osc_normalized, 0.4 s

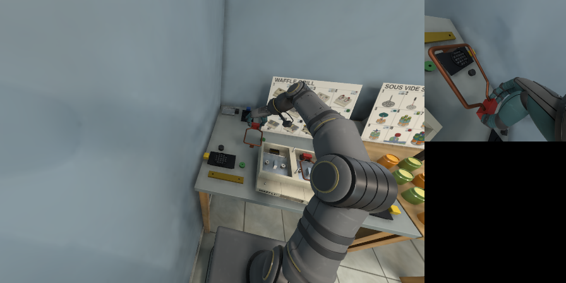R 558 93 158, 31 -3 -95, 8 100 0, 31, tips 13 16 104, 20 60 105, 5 60 105. Base. Camera 19 176 563, 69 15 -71, 21 -98 0

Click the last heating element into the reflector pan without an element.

[-0.214, -0.524, -0.128, 0.000, 0.000, 0.000, 0.59, 0.000, 0.000, 0.000, 0.000, 0.000, 0.000, 0.000, 0.000, 0.000, 0.000, 0.000, 0.000]
